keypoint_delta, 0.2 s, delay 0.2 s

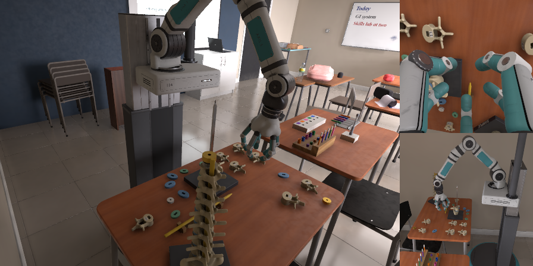R 226 421 725, -11 99 8, -17 6 -98, 54, tips 0 -35 146, 32 -11 146, 21 28 145, -21 28 145, -35 -11 146. Base. Camera 574, 2 44 90, 100 -5 0

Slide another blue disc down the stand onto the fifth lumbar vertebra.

R574532542460501483570502497t500498500i502499501m502501501r498501501l499500500 B500500500
